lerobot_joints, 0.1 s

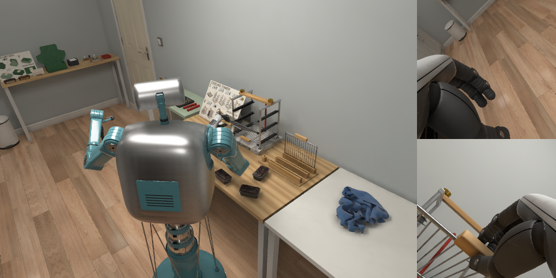R joints 37 15 -52 108 -67 -97 66, 550 -211 1028, 65 -59 -49, 37 -31 87, 9, tips 15 33 124, 22 57 125, 4 57 125. L joints 24 44 19 100 17 -98 33, 461 578 967, 0 0 -100, -63 -78 0, 40, tips 16 -19 125, 23 -74 125, 6 -74 125. Torso joints 304. Base. Camera -990 -386 1871, 84 16 -52, 14 -99 -8
{"right_j1.pos": 36.5, "right_j2.pos": 15.4, "right_j3.pos": -52.0, "right_j4.pos": 107.5, "right_j5.pos": -67.0, "right_j6.pos": -97.4, "right_j7.pos": 66.2, "right_grip.pos": 9, "right_thumb_x.pos": 14.9, "right_thumb_y.pos": 33.3, "right_thumb_z.pos": 124.1, "right_index_x.pos": 21.6, "right_index_y.pos": 57.0, "right_index_z.pos": 124.9, "right_middle_x.pos": 3.8, "right_middle_y.pos": 56.8, "right_middle_z.pos": 125.0, "left_j1.pos": 24.5, "left_j2.pos": 43.7, "left_j3.pos": 19.2, "left_j4.pos": 100.2, "left_j5.pos": 17.5, "left_j6.pos": -97.7, "left_j7.pos": 33.1, "left_grip.pos": 41, "left_thumb_x.pos": 15.5, "left_thumb_y.pos": -19.3, "left_thumb_z.pos": 124.5, "left_index_x.pos": 23.4, "left_index_y.pos": -74.0, "left_index_z.pos": 125.0, "left_middle_x.pos": 6.3, "left_middle_y.pos": -74.1, "left_middle_z.pos": 125.1, "t1.pos": 304.3, "forward.pos": 0.0, "left.pos": 0.0, "turn_left.pos": 0.0}

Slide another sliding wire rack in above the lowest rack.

{"right_j1.pos": 34.0, "right_j2.pos": 15.9, "right_j3.pos": -57.5, "right_j4.pos": 101.0, "right_j5.pos": -75.4, "right_j6.pos": -97.9, "right_j7.pos": 74.7, "right_grip.pos": 0, "right_thumb_x.pos": 15.8, "right_thumb_y.pos": 52.1, "right_thumb_z.pos": 117.8, "right_index_x.pos": 20.2, "right_index_y.pos": 46.7, "right_index_z.pos": 120.5, "right_middle_x.pos": 4.7, "right_middle_y.pos": 48.3, "right_middle_z.pos": 120.7, "left_j1.pos": 24.5, "left_j2.pos": 43.8, "left_j3.pos": 19.2, "left_j4.pos": 100.3, "left_j5.pos": 17.5, "left_j6.pos": -97.8, "left_j7.pos": 33.1, "left_grip.pos": 41, "left_thumb_x.pos": 16.0, "left_thumb_y.pos": -19.0, "left_thumb_z.pos": 124.8, "left_index_x.pos": 23.4, "left_index_y.pos": -73.9, "left_index_z.pos": 125.0, "left_middle_x.pos": 6.3, "left_middle_y.pos": -74.3, "left_middle_z.pos": 125.1, "t1.pos": 303.8, "forward.pos": 0.2, "left.pos": 0.0, "turn_left.pos": 0.0}
